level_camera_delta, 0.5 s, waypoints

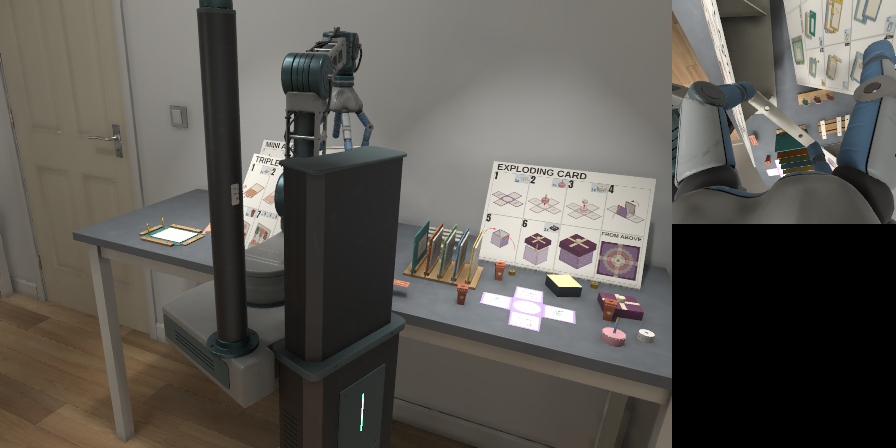R 23 242 1346, 1 100 0, 99 -1 14, 107, tips 0 -62 157, 118 0 143, 0 64 157, -121 0 141. Base. Camera 557, 1 33 94, 100 -3 0

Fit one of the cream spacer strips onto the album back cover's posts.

R301508509499461501485t500502500i500500500m500497500r500500500 B500500500
